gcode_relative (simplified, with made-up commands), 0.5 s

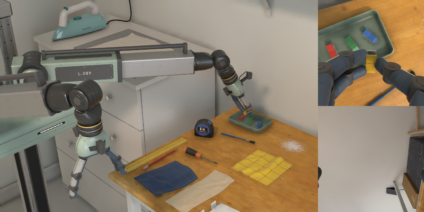R 626 23 275, 0 0 -100, 0 100 0, 126, tips 0 -75 146, 12 74 147, -12 74 147. L 448 824 92, 22 38 -90, 92 -38 6, 8, tips 0 13 146, 12 -12 147, -12 -13 146. Camera 1554 -523 1056, -68 56 -48, 66 75 -6

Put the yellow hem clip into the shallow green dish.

T1 G91 G1 X0.0 Y0.3 Z0.0
T2 G91 G1 X-0.2 Y11.5 Z-5.1 A0.3 B-0.1 C-0.2 S0.0
